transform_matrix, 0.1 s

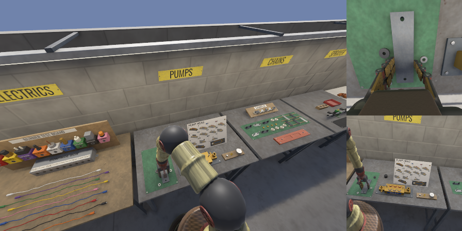R 427 300 21, 0 0 -100, 36 -93 0, 57. Base. Camera 60 202 1057, 72 4 -69, 7 -100 0
matrix: 0.935 0.356 0.003 0.427 0.356 -0.935 -0.001 0.300 0.002 0.002 -1.000 0.021; gripper: 0.057
base: 0.000 0.000 0.000

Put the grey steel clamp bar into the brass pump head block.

matrix: 0.934 0.358 0.003 0.428 0.358 -0.934 0.000 0.300 0.003 0.001 -1.000 0.026; gripper: 0.048
